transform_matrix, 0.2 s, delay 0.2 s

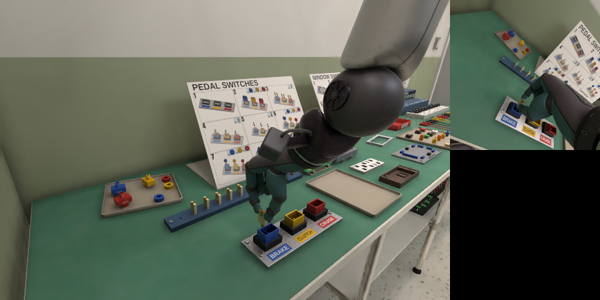R 398 -138 82, 3 -1 -100, 93 -37 3, 4, tips 15 34 124, 16 60 126, 7 45 63, -10 43 56, -22 42 51. Base. Camera 265 191 330, 50 -78 -36, -84 -54 0
matrix: 0.373 0.927 0.030 0.398 0.928 -0.373 -0.013 -0.138 -0.001 0.032 -0.999 0.082; gripper: 0.004; thumb: 0.015 0.034 0.124; index: 0.016 0.060 0.126; middle: 0.007 0.045 0.063; ring: -0.010 0.043 0.056; little: -0.022 0.042 0.051
base: 0.000 0.000 0.000

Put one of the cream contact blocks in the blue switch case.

matrix: 0.377 0.926 0.029 0.394 0.926 -0.377 -0.009 -0.138 0.002 0.031 -1.000 0.079; gripper: 0.000; thumb: 0.017 0.048 0.119; index: 0.018 0.045 0.121; middle: 0.006 0.045 0.063; little: -0.021 0.041 0.051
